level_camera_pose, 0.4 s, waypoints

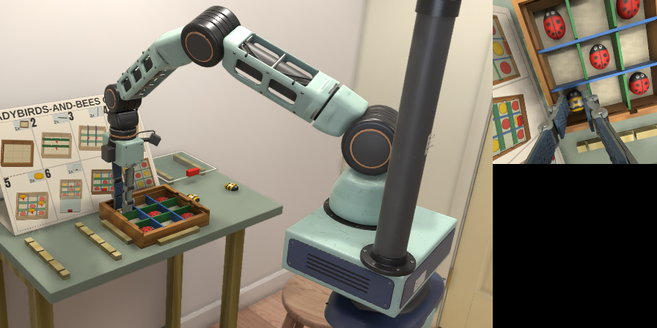R -258 688 1332, 0 100 0, 68 0 -73, 26. Camera 731, 3 38 92, 100 -8 0
R436672583500600500568500427026

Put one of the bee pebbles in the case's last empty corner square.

R436669583500600500568500427041
